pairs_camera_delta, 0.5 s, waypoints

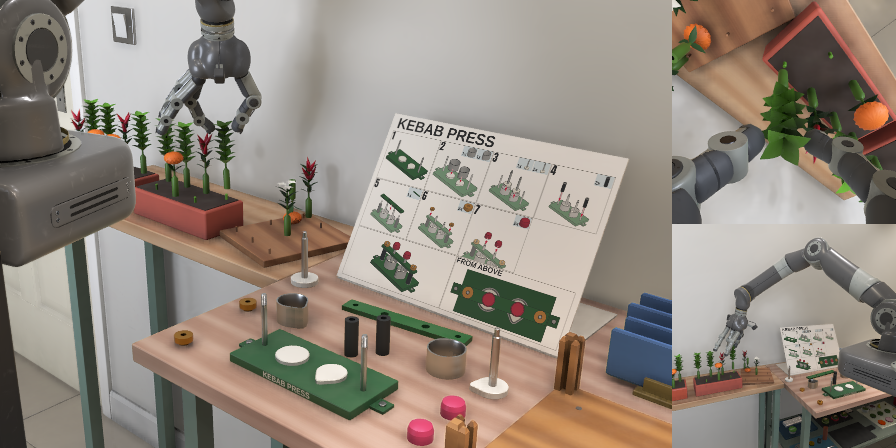R -215 -195 1590, -3 82 57, -100 2 -7, 30, tips 0 -28 176, 30 112 166, 0 26 179, -30 113 166. Camera 583, 1 -94 -34

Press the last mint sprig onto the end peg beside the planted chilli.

position x=-1 y=+4 z=-3 rotation rx=+0.1 ry=+0.0 rz=+0.1 grip=-15 thumb thumb_x=+0 thumb_y=+3 thumb_z=-1 index index_x=+0 index_y=+0 index_z=+0 middle middle_x=+0 middle_y=-6 middle_z=-1 ring ring_x=+0 ring_y=+0 ring_z=+0
